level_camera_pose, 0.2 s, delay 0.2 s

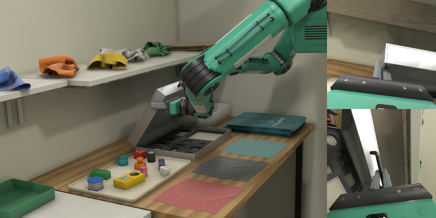R 89 296 1921, -84 32 45, -28 -95 16, 10. L -49 370 1770, -88 3 48, 48 0 88, 4. Base. Camera 585, -1 21 98, 100 4 0
R522574730416532545472405516010 L488592693412503548548500588004 B500500500

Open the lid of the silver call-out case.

R523574730416532545472405516022 L488592693412502547547499588004
